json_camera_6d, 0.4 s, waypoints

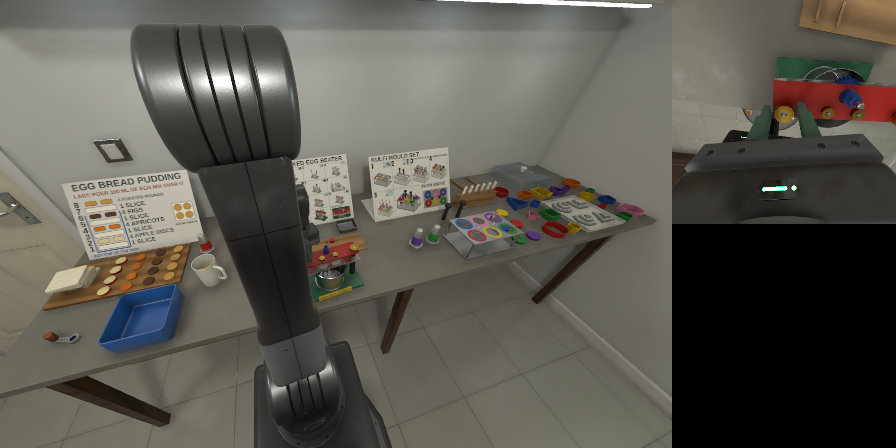R -105 116 695, 0 77 64, 87 -32 38, 37. Base. Camera 685, 0 -76 -65
{"arm": {"position": [-0.105, 0.116, 0.695], "rotation": [-0.498, -0.557, 0.665, 0.867, -0.317, 0.383], "gripper": 0.037}, "base": [0.000, 0.000, 0.000]}

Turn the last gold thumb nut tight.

{"arm": {"position": [-0.107, 0.116, 0.694], "rotation": [-0.987, -0.100, 0.127, 0.162, -0.632, 0.758], "gripper": 0.037}, "base": [0.000, 0.000, 0.000]}
